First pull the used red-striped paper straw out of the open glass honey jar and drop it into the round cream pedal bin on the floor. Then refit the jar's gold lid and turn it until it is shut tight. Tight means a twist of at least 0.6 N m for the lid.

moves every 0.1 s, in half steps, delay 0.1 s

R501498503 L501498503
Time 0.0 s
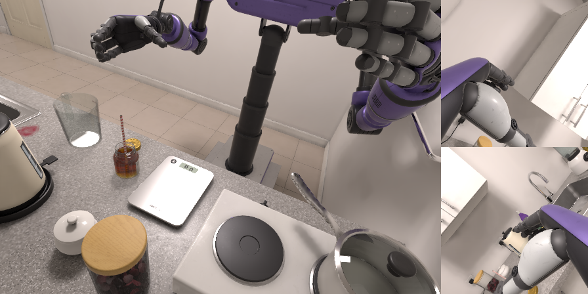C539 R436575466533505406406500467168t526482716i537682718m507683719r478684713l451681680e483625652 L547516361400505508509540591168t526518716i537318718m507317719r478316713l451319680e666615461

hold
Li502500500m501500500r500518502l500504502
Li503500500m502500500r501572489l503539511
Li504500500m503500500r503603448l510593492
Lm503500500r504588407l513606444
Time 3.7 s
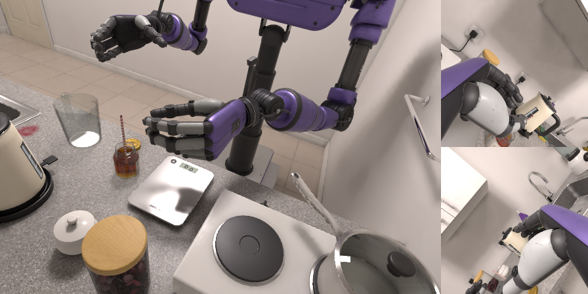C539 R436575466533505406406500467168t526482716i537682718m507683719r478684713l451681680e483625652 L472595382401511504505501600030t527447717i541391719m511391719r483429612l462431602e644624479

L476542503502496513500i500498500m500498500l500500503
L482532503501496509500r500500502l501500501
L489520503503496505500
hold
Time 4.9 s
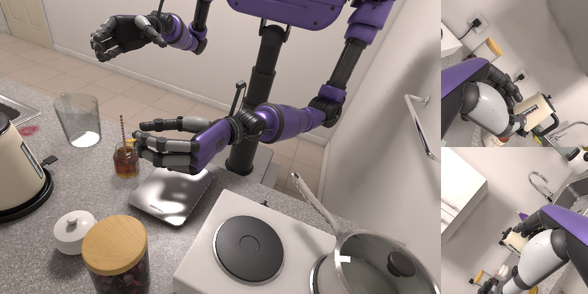C539 R436575466533505406406500467168t526482716i537682718m507683719r478684713l451681680e483625652 L465605383400500503503500600032t526447717i541389719m511389719r483430615l463431604e636626487

hold
hold
Ri501500500m501500500r500482502l500496502
Ri503500500m502500500r501428488l503461511
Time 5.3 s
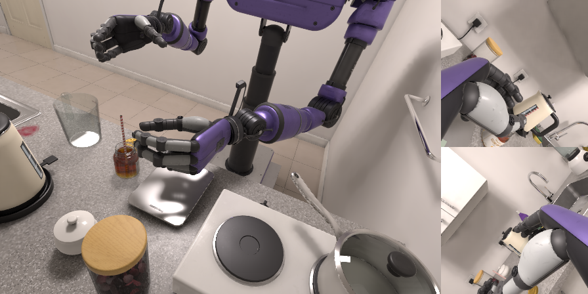C539 R436575466533505406406500467168t526482716i537682718m507683719r478684713l451681680e483625652 L465605383400500503503500600032t526447717i541389719m511389719r483430615l463431604e636626487

Ri504500500m503500500r503397448l510407492
Rm503500500r504412407l513394444
Rr504460419l509432421
Rl502481437
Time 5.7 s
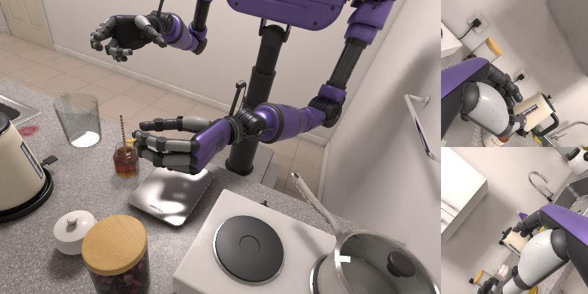C539 R437575466533505406406500467168t526482716i541682718m510683719r481577660l460586671e482625652 L465605383400500503503500600032t526447717i541389719m511389719r483430615l463431604e636626487

Rl500501476
Rr500500497l500503492 L501498503
Rl501501495 L492498504
Rl501500497 L475498506
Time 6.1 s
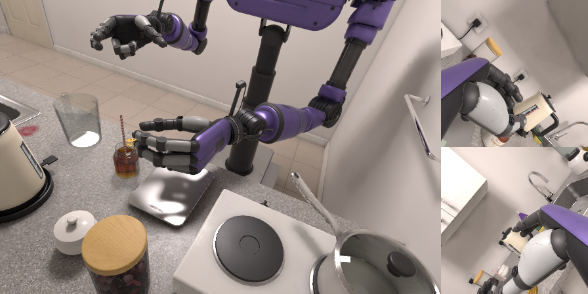C539 R436575466533505406406500467168t526481716i541682718m511683719r482570617l462567609e483625652 L465605383400500503503500600032t526447717i541389719m511389719r483430615l463431604e636626487

Rl501500498 L461498508
Rl501500499 L457500509e455480477
L462498506
L467496504
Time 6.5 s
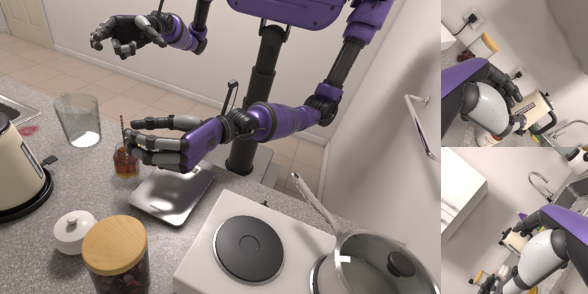C539 R436575466533505406406500467168t526481716i541682718m511683719r483570616l463568605e483625652 L458605384400499504504500600032t526447717i541389719m511389719r483430615l463431604e630625486

L477498505e471482478
Le485486476
hold
hold
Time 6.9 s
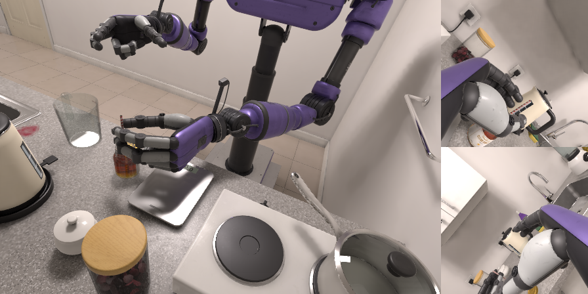C539 R436575466533505406406500467168t526481716i541682718m511683719r483570616l463568605e483625652 L452605384400499503503500600032t526447717i541389719m511389719r483430615l463431604e625623486

Li500499500
Lt500496500i500503500m500504500
hold
Lt500496500m500504500
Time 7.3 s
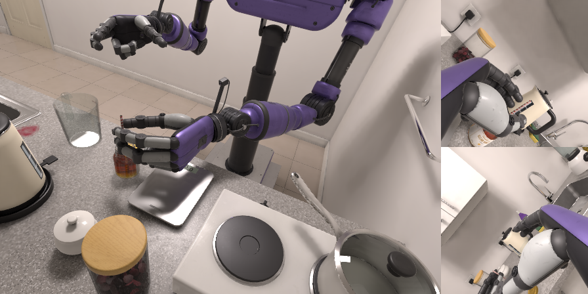C539 R436575466533505406406500467168t526481716i541682718m511683719r483570616l463568605e483625652 L453605384400500503503500600031t526446717i541389719m511389719r483430615l463431604e626623486

Lt500497500i500503500m500504500
Lt500497500i500503500m500504500
Lt500497500i500503500m500504500
Lt500497500i500504500m500504500
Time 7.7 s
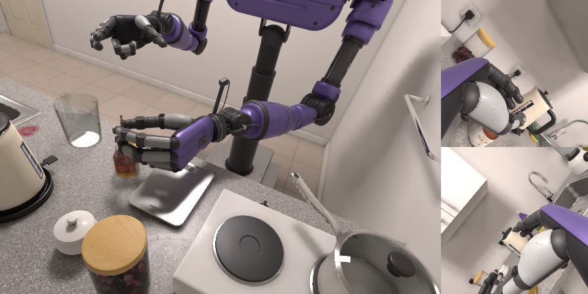C539 R436575466533505406406500467168t526481716i541682718m511683719r483570616l463568605e483625652 L453605384400500503503500600021t526442717i541393719m511395719r483430615l463431604e626623486

Lt500497500m500504500
Lt500497500i500504500m500504500
Lt500497500i500504500m500504500
Lt500496500i500504500m501504500
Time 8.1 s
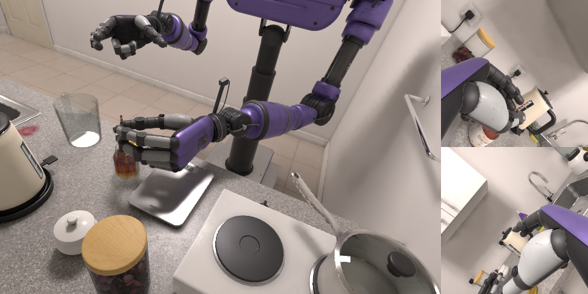C539 R436575466533505406406500467168t526481716i541682718m511683719r483570616l463568605e483625652 L453605384400500503503500600013t526438717i541398719m511400719r483430615l463431604e626623486

Li500504500m501504500
Lt500496500i500504500m500504500
Lt500496500i500504500m500505500
Lt500501500i500504500
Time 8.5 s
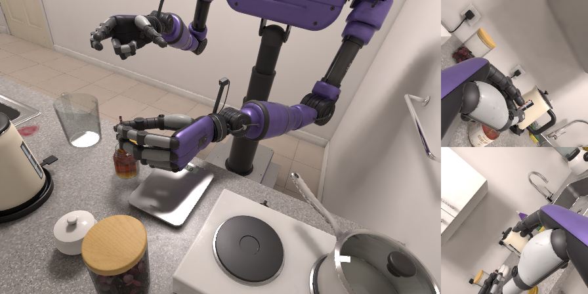C539 R436575466533505406406500467168t526481716i541682718m511683719r483570616l463568605e483625652 L453605384400500503503500600005t527434718i541402719m511405719r483430615l463431604e626623486

Lt500498499i500500499m500501499r500500499
Lt500494498i499501499m499501499r500499495l500499496
Lr500500495l501500495
Lm500502499r500500495l501499496
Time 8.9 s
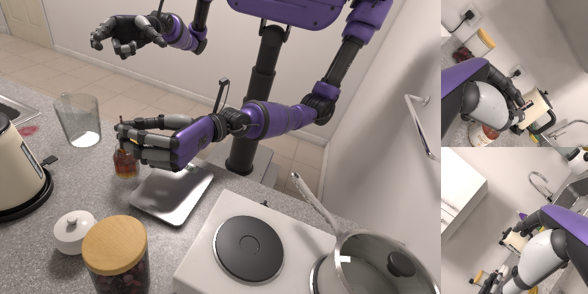C539 R436575466533505406406500467168t526481716i541682718m511683719r483570616l463568605e483625652 L453605384400500503503500600003t527434717i542404719m511406719r483430614l463431603e626623486

Li500503500r500500495l501499496
Lr500499495l501499496
Li500503499r500499495l500499496
Lr499499495l500499496
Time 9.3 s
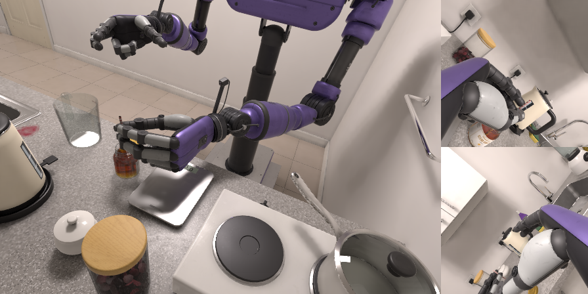C539 R436575466533505406406500467168t526481716i541682718m511683719r483570616l463568605e483625652 L453605384400500503503500600002t527433717i542404720m511406719r483430607l463430597e626623486

hold
L501486503i499502499r499498497l500499497
L501468503
L499448504e501480452
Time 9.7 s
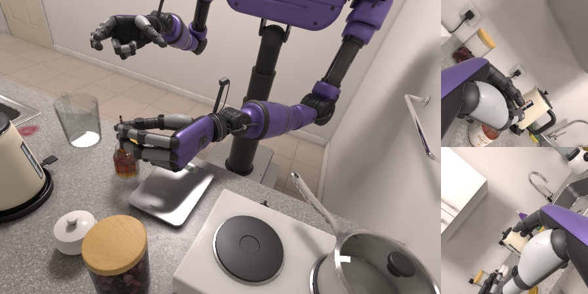C539 R436575466533505406406500467168t526481716i541682718m511683719r483570616l463568605e483625652 L453604384400500503503500600002t526433717i542404719m511406719r483429602l462428593e626623485

L499436504r500498498e506474439
L501430503e502474444
L501428504e497472446
L499430504e494472449
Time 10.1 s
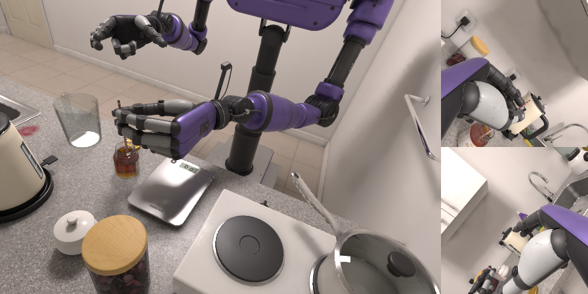C539 R436575466533505406406499467168t526481716i541682718m511683719r483570616l463568605e482625652 L453591384400500502502499600002t526433717i541404719m511406719r483426600l462428591e627621480

L499432502e491472451
L499440502e491476457
L501456504e491478463
L501474504497502501500e492482474
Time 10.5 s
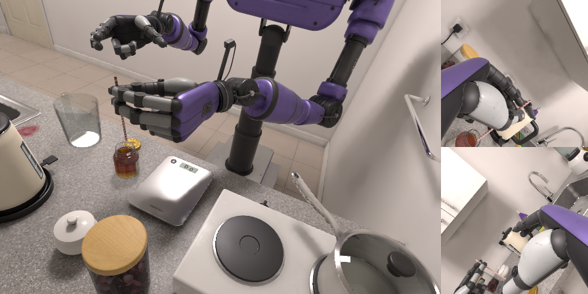C539 R436575466533505406406500467168t526481716i541682718m511683719r483570616l463568605e483625652 L453577384400500502502499600002t526433717i541404719m511406719r483426600l462428591e627618473

Le492486480
L501498503
hold
hold
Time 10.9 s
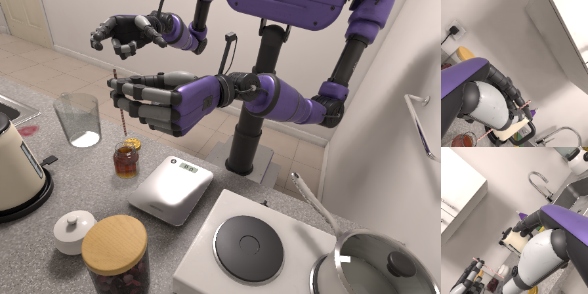C539 R436575466533505406406500467168t526481716i541682718m511683719r483570616l463568605e483625652 L453574384400501503503500600002t526433717i541404719m511406719r483426600l462428591e627617472

hold
hold
L501498504
hold
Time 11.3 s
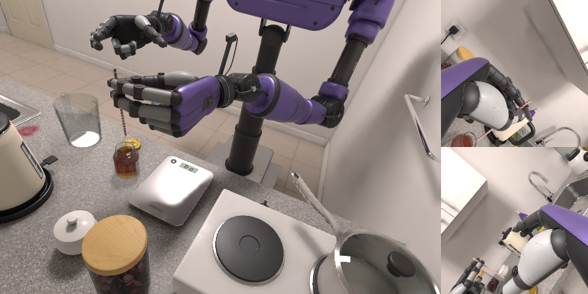C539 R436575466533505406406500467168t526481716i541682718m511683719r483570616l463568605e483625652 L453574384400500503503500600002t526433717i541404719m511406719r483426600l462428591e627617472

hold
hold
R501500492508490507500t500505501i501492501m500495500e428500474 L516504514501498496500
R500502481514480515500t500512502i501485501m500488500e372488472 L535510528501496492500
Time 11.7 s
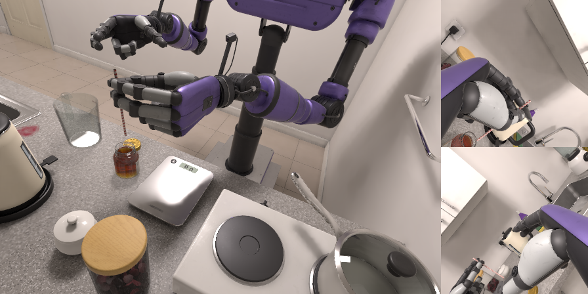C539 R436575466533505406406500467168t526481716i541682718m511683719r483570616l463568605e483625652 L453574384400500503503500600002t526433717i541404719m511406719r483426600l462428591e627617472

R497502478517474518500t500512501i500486500m500488500e352480464 L554518545502494488500
R496504480520474517500t500513500i500489500m500488500e362478452 L565522557502492488500
R499498478519474519500t500510500i500488500m500488500e377478440 L574526562501492485500
R499500477520474521500t500512500i500487500m500488500e391480428 L577528568501492484500e568512506
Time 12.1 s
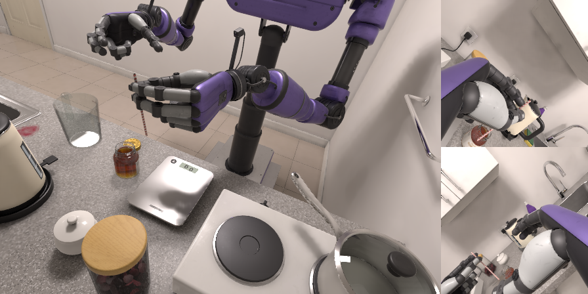C539 R437577461548520415414494450146t526495718i541665719m511670719r483570616l463568605e457620649 L465578392400509497497498600002t526433717i541404719m511406719r483426600l462428591e635624481

R497500476518476521500t500513500i500488500m500488500e381464433 L576530569501494484500e590496464
R498502474518476521500t500511500i500488500m500488500e367446443 L575532567501494484500e595486443
R499502477516476520500t500511500i500488500m500488500 L573538564501496484500e582490462
R499502477514476521500t500510500i500488500m500488500 L572542562502498482500e567500495
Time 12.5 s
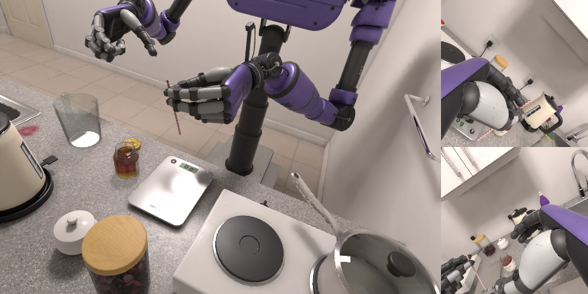C539 R439579454561541432429490430112t526512718i541647719m511652719r483570616l463568605e425607638 L485587408404523486484497599002t526433717i541404719m511406719r483426600l462428591e655627484

R499504477511476523500t500510500i500488500m500488500 L571552559502498482500e561506514
R500502475509476524500t500510500i500495500m500488500 L570558555501496484500e558506523
R498504474507476523500t500510500i500495500m500495500 L565570547503496486500e556508527
R498502474504476525500t500509500m500495500 L560578541503496486500e553506530
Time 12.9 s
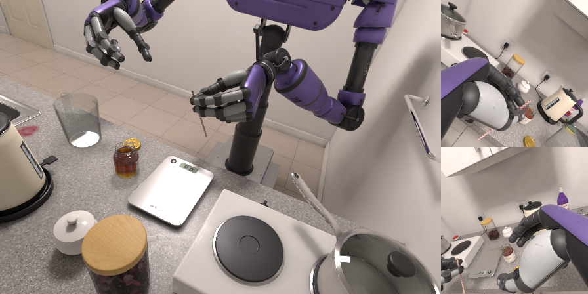C539 R440581450565555448445487417088t526523718i541635719m511639719r483570616l463568605e408595631 L500598418408535481479497598002t526433717i541404719m511406719r483426600l462428591e665629491

R500504475501476523500t500499500m500499500r500501499l500500499 L554588533503496486500e553504530
R502502473499478523500t500502500i500496500m500495500r500501496l501501496 L550590527501496490500e549500529
R504504474496478524500t500499500i500499500m500499500r500501500l500500499 L544598519503496491500e546500526
R504504474494478523500t500505500i500498500m500498500r500500499l500500499 L538602513503498492500e536500531
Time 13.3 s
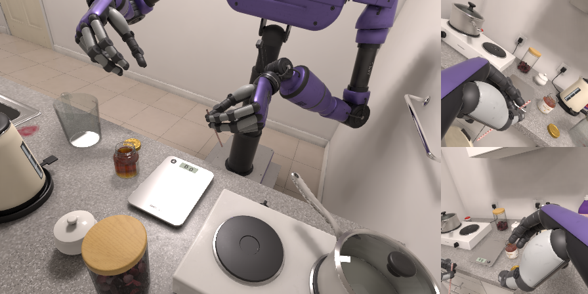C539 R440584444564568465468482407079t526528718i541632719m511634719r483571614l463568604e397585618 L513616425413543477474498597002t526433717i541404719m511406719r483426600l462428591e678631502

R504504474493478521500t500502500i500501500r500500502l500500502 L532604504503498492500e525504540
R506504475493476521500t500502500i500501500 L528606503502496494500e516504535
R506504475492476523500l501500501 L527606501502496494500e512500521
R507504473494476523500r500500501 L526606498500496494500e505500516
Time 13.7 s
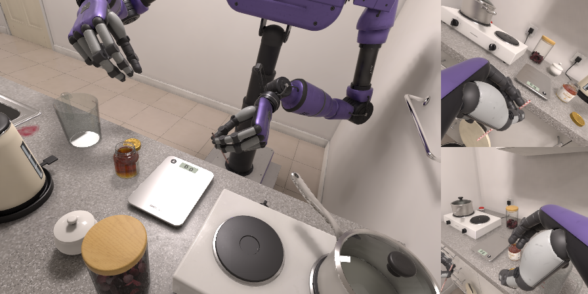C539 R441586438558578476493476403075t526531718i541632719m511632719r483571615l462569604e394582603 L520640426415548477472498596002t526433717i541404719m511406719r483426600l462428591e687632513

R509506473494476523500 L526604498500494494500e500502513
R509504473493476521500 L528606499502494494500e496504511
R510506476493476521500 L528604499502494494500e490504511
R511506474494476523500 L528604499502494494500e486504510
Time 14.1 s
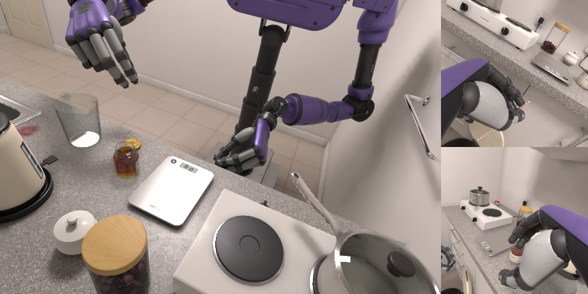C539 R442589432548586485518473405075t526531718i541632719m511632719r483571616l463568604e393580588 L525664425417550475470499596002t526433717i541404719m511406719r483426600l462428591e691631519

R511506474494476523500 L526604498502496494500e481506506
R509506473494476523500 L526606498503496492500e477506505
R509512473494476523500 L526604498503494492500e472506503
R511520474497476522500 L526602498503494492500e468508502
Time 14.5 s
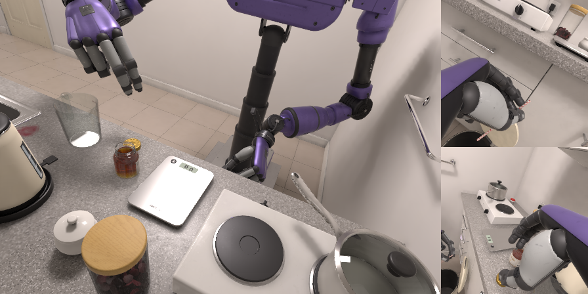C539 R444592426535593491542476413075t526531718i541632719m511632719r483571616l463568604e394577573 L531688425419553474469499595002t526433717i541404719m511406719r483426600l462428591e691632523

R511536472499476523500 L526604498501494492500e464510501
R512548470499478523500 L527602496501494492500e461510496
R512552470499480521500 L524592497e458508492
R511552474499484521500 L520580496502494494500e460506489
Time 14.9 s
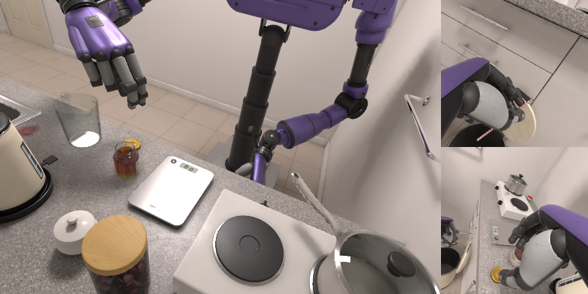C539 R445601420519598496563485424075t526531718i541632719m511632719r483571616l463568604e397574559 L537712424422556472467500594002t526433717i541404719m511406719r483426600l462428591e686633526

R512554477499486521500 L516558497i500501500m499503499
R511554478500486519500 L509536499502496494500
R508544484499488515500 L506518502
R506528487499492510500
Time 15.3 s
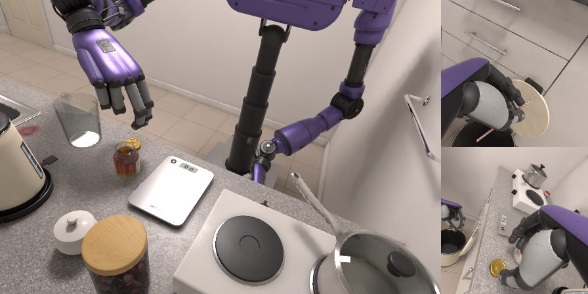C539 R446614414505600501574497433075t526531718i541632719m511632719r483571616l463568604e402572548 L540726423423557471465500594002t526433717i541403719m511406719r483426600l462428591e682634526

R504512495
R502502501
L502500501501500498500
hold
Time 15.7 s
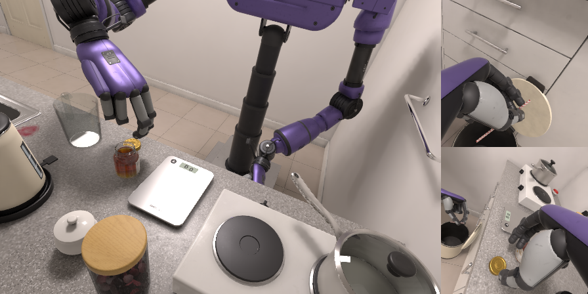C539 R447618412500600501577501436075t526531718i541632719m511632719r483571616l463568604e404572545 L540727423424558471464500593002t526433717i541403719m511406719r483426600l462428591e681634526

hold
hold
hold
L500498500
R503496505 L500500500
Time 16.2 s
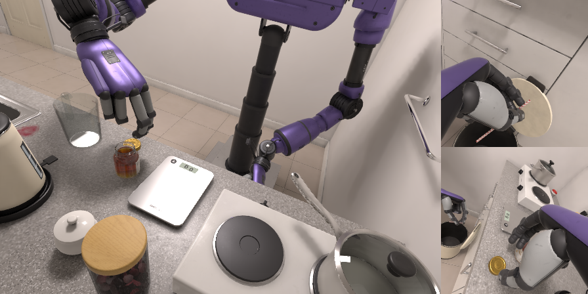C539 R446618412500600500577500436075t526531718i541632719m511632719r483571616l463568604e404573546 L540727423425559471464500593002t526433717i541403719m511406719r483426600l462428591e681634526

R503496505499500502500
hold
hold
hold
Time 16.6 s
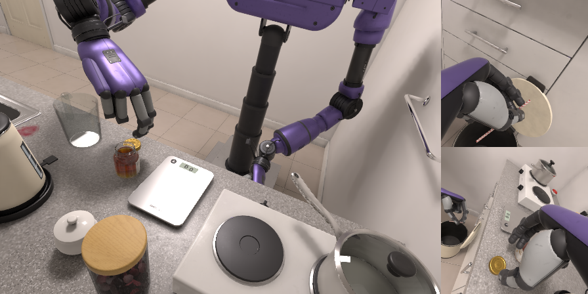C539 R446618412499600500577500436075t526531718i541632719m511632719r483571616l463568604e404573546 L540727423424559471464500593002t526433717i541403719m511406719r483426600l462428591e681634526

R501514503 Lt500498499m500501499
R501532503 Lt501500500i500501500m500501500
R499546502 Lt500502500i500498500m500498500
R499550502 Lt500503500i500496500m500497500
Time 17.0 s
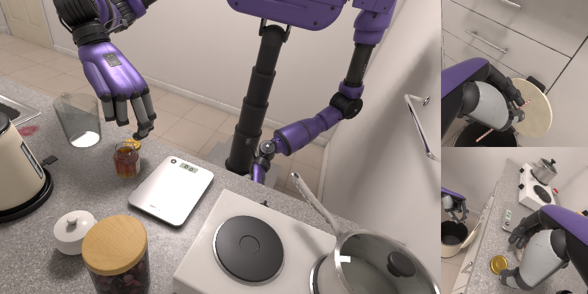C539 R446623412500600500577500436075t526531718i541632719m511632719r483571616l463568604e405575547 L540727423425559471464500593004t527434717i541403720m511406719r483426600l462428591e681634526

R501548504 Lt500504500i500495500m500495500
R501542504 Lt500507500i500492500m500490500r500501503l500501503
R499532504 Lt500515500i500486500m500483500l500500505
R499526502 Lt500521500i500481500m500479500r500503511l500501506
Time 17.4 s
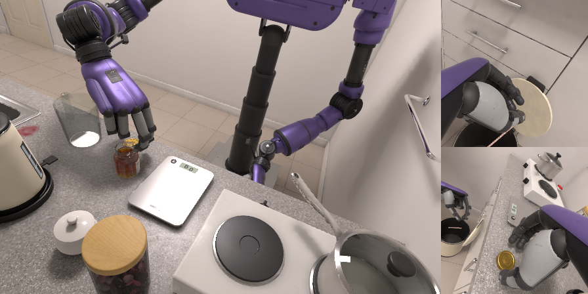C539 R446633412500600501577500436075t526531718i541632719m511632719r483571616l463568604e406578548 L540727423425559471464500593013t527438717i541398719m511400719r483426601l462428592e681634526

R501522503 Lt500526500i500475500m500477500l500500505
R501516503 Lt500527500i500475500m500475500r500500506
R501508503 Lt500519500i500480500m500479500r500500504l501500503
Lr500500504l501500503
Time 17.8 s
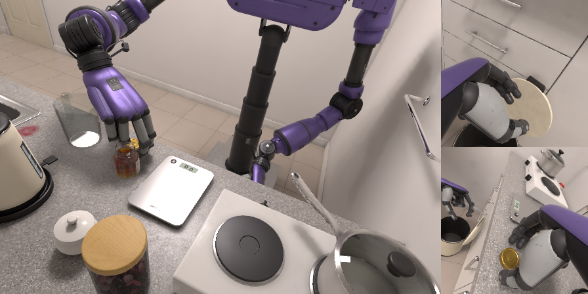C539 R446637412500600500577500436075t527531718i541632719m511632719r483571616l463568604e407580549 L540727423425559471464500593070t526467718i541370719m511372719r483429611l461429599e681634526

Rm501501500
Ri500501500 Ll500501502
hold
Rt500505500i500496500m500496500 L499494502l501501501
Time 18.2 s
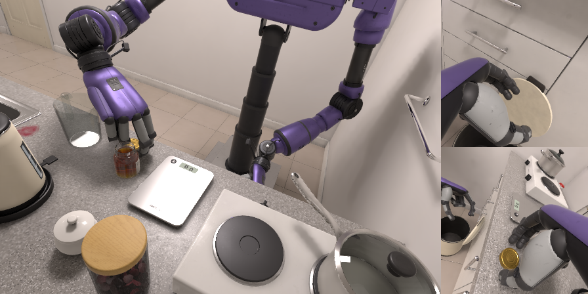C539 R446637412500600500577500436075t527531718i541632719m511633719r483571616l463568604e407580549 L540727423425559471464500593092t526477718i541359719m511359719r483429615l462430602e681634526

Rm500495500 L497478503l501501501
L494458504l501501501
Rt500505500i500495500m500495500 L489430507501498498500l501501501e503500497
Rt500505500i500495500m500495500 L484408510501496498500l501501501e504500495
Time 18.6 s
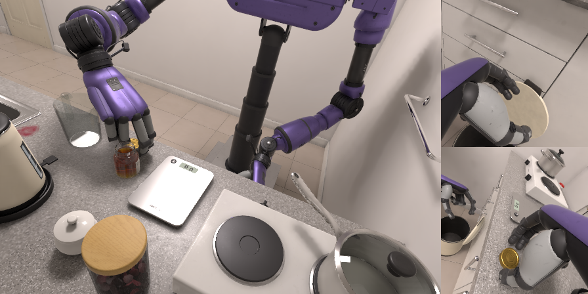C539 R446637412500600500577500436070t527533718i542630719m511628719r483571616l463568604e407580549 L540720424425559471464500593092t526477718i541359719m511359719r483429615l462431603e682634527

Rt500505500i500495500m500495500 L479392512e502500494
Rt500506500i500495500m500495500 L477386513498498499500e497500495
Rt500506499i500495500m500495500 L477382513e490500492
Rt500506499i500494500m500495500 L477382513497498501500e485502489
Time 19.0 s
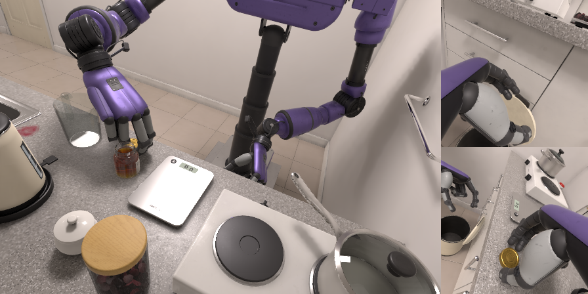C539 R446637412500600500577501436061t527536718i542625720m511621719r483571616l463568604e407580549 L536696426427561469461500592092t526477718i541359719m511359719r483429615l463432604e686633530

Rt500506500i500494500m500495500 L477382511497498501500e479504487
Rt499500500i500494500m499500500 L475382511497498501500e471506486
Ri500494500m500501500 L475380513e465508484
R499504504i500494500 L477380513497498501500e460508474
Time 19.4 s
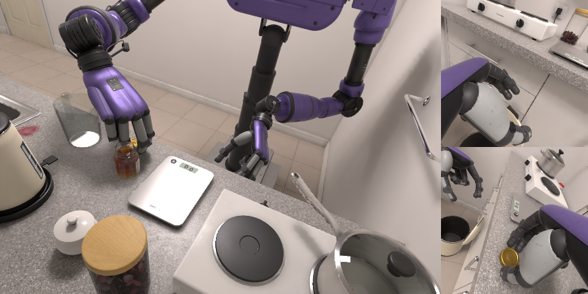C539 R446637412500600500577500436053t527540718i542619720m511619720r483571616l463568604e407580549 L531670429429562467458501591092t526477718i541359719m511359719r483429615l463432604e683634531

R498490506t500502500i500499500m500499500 L477382513e463504439
R498472506t500506499i499498499m500497499r500500498l500500499 L475382511497498501500e455504439
R499450502t501511499i499498499m500496499r500500495l501500495 L477382511500500500500e438506458
R502436501r500500495l501501495 L477380513500500500500e426506469
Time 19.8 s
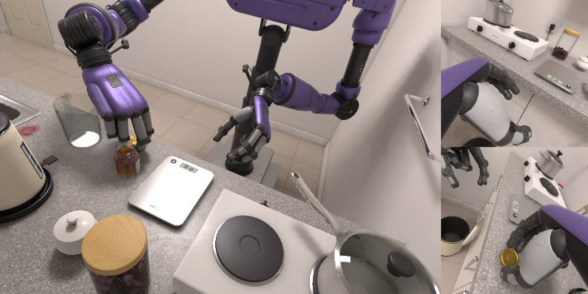C539 R446632413500600500577500436052t526540718i541618720m511619719r483571614l463568603e406578549 L527641432431563465455501589092t526477718i541359719m511359719r483429615l463432604e673635524

R502426501i500496499m500495499r500500495l502501496 L472382510500498500500e411504470
R502418501i499495499r500501495l501501496 L463388503498496499500e392500469
R500414500r500501495l501501496 L447398493499496497500e375494463
R497416501503504499500r500501495l500501496 L436412483499494497500e365486449
